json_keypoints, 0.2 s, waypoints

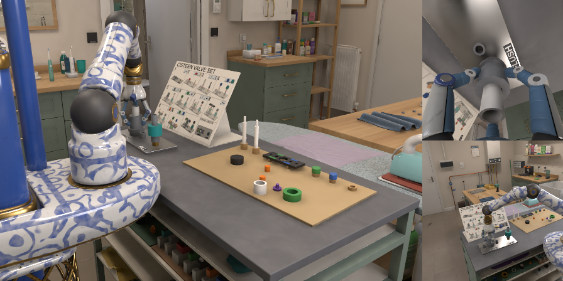R 382 488 67, 0 0 -100, -54 84 0, 47, tips 0 -32 146, 27 17 146, -26 15 146. Base. Camera -250 -947 503, 54 78 -32, 82 -57 0
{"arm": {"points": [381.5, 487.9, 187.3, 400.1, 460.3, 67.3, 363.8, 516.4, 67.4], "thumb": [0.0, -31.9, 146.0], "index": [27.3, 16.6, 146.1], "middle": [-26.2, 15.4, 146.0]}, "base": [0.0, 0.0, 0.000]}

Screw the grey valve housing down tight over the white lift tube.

{"arm": {"points": [381.3, 488.2, 187.0, 383.2, 463.2, 66.8, 379.2, 515.2, 67.2], "thumb": [0.0, -10.8, 137.6], "index": [-0.1, 0.7, 131.9], "middle": [-0.4, 0.0, 132.6]}, "base": [0.0, 0.1, 0.000]}
